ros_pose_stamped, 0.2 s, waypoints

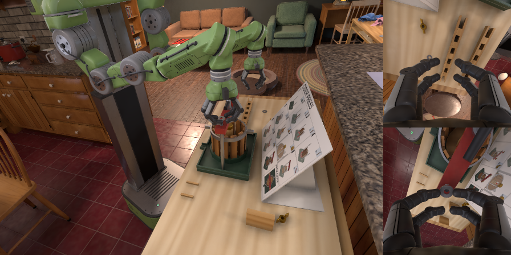R 627 -52 272, 4 -3 -100, 64 77 0, 20, tips 18 -18 131, 18 18 131, -18 12 128, -18 -12 128. L 508 389 193, 0 0 -100, -81 -58 0, 28, tips 18 22 146, 18 -22 146, -18 -22 146, -18 22 146. Base. Camera 956 -526 668, -58 58 -58, 75 65 -11
right_pose: {position: {x: 0.6270, y: -0.0521, z: 0.2722}, orientation: {x: 0.342, y: 0.939, z: -0.006, w: 0.022}}
right_gripper: {position: 0.0197}
right_thumb: {thumb_x: 0.0184, thumb_y: -0.0182, thumb_z: 0.1308}
right_index: {index_x: 0.0184, index_y: 0.0175, index_z: 0.1307}
right_middle: {middle_x: -0.0184, middle_y: 0.0120, middle_z: 0.1284}
right_ring: {ring_x: -0.0184, ring_y: -0.0119, ring_z: 0.1284}
left_pose: {position: {x: 0.5077, y: 0.3889, z: 0.1927}, orientation: {x: 0.890, y: -0.456, z: 0.001, w: 0.001}}
left_gripper: {position: 0.0277}
left_thumb: {thumb_x: 0.0181, thumb_y: 0.0218, thumb_z: 0.1460}
left_index: {index_x: 0.0184, index_y: -0.0219, index_z: 0.1464}
left_middle: {middle_x: -0.0184, middle_y: -0.0217, middle_z: 0.1462}
left_ring: {ring_x: -0.0184, ring_y: 0.0218, ring_z: 0.1465}
base: {forward: 0.0000, left: 0.0000, turn_left: 0.000}

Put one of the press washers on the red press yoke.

right_pose: {position: {x: 0.6272, y: -0.0521, z: 0.2652}, orientation: {x: 0.347, y: 0.937, z: -0.006, w: 0.022}}
right_gripper: {position: 0.0054}
right_thumb: {thumb_x: 0.0184, thumb_y: -0.0153, thumb_z: 0.1291}
right_index: {index_x: 0.0184, index_y: 0.0117, index_z: 0.1282}
right_middle: {middle_x: -0.0184, middle_y: 0.0125, middle_z: 0.1285}
right_ring: {ring_x: -0.0184, ring_y: -0.0125, ring_z: 0.1283}
left_pose: {position: {x: 0.5080, y: 0.3889, z: 0.1926}, orientation: {x: 0.890, y: -0.456, z: 0.001, w: 0.001}}
left_gripper: {position: 0.0284}
left_thumb: {thumb_x: 0.0185, thumb_y: 0.0215, thumb_z: 0.1460}
left_index: {index_x: 0.0184, index_y: -0.0218, index_z: 0.1464}
left_middle: {middle_x: -0.0184, middle_y: -0.0209, middle_z: 0.1461}
left_ring: {ring_x: -0.0184, ring_y: 0.0225, ring_z: 0.1464}
base: {forward: -0.0001, left: 0.0001, turn_left: 0.001}
